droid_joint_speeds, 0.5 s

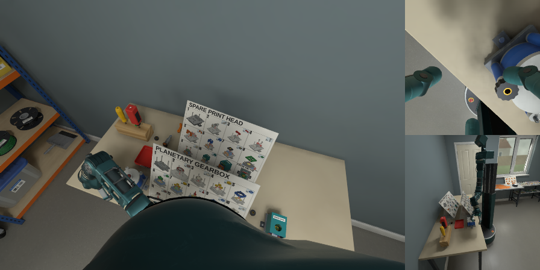R joints -36 23 79 26 -70 139, 445 319 96, 0 1 -100, -26 -97 -1, 79, tips 0 -48 152, 41 24 152, -42 24 152. Torso joints 828. Base. Camera 100 -17 861, 55 -13 -82, -23 -97 0

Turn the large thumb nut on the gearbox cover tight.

[-0.15, -0.14, 0.21, -0.09, -0.01, 0.18, 0.46, 0.000, 0.000, 0.000, -0.002, 0.000, 0.001, 0.000, 0.000, 0.000, 0.000, 0.000, 0.000, 0.000]
